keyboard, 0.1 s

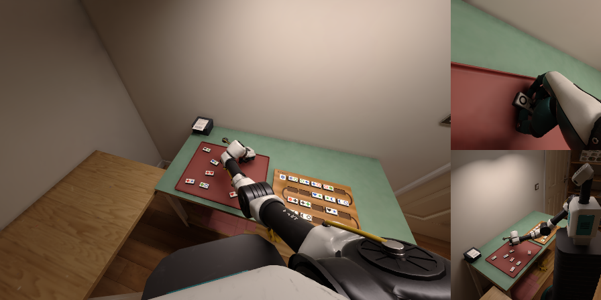R 118 737 565, 0 100 0, 73 0 68, 14, tips 17 26 107, 17 67 108, 6 43 74, -10 40 65, -21 39 59. Base. Camera 744, 0 75 66, 100 0 0

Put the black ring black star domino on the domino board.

> x1 thumb 0 3 -1 index 1 -1 -1
